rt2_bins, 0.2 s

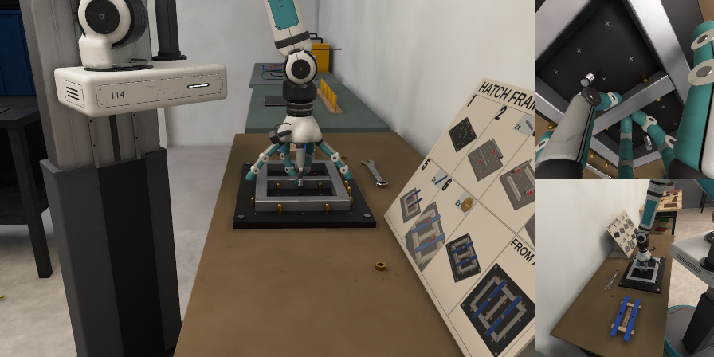R 320 298 901, 0 0 -100, -77 64 0, 24, tips 0 -22 147, 112 -36 129, 9 17 145, -9 17 145, -111 -36 130. Base. Camera 1029 -380 1255, -72 60 -34, 64 77 -1

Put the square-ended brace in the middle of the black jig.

0 128 128 138 128 128 128 198 128 122 128 128 128 128 133 134 129 123 134 129 128 128 128 128 128 128
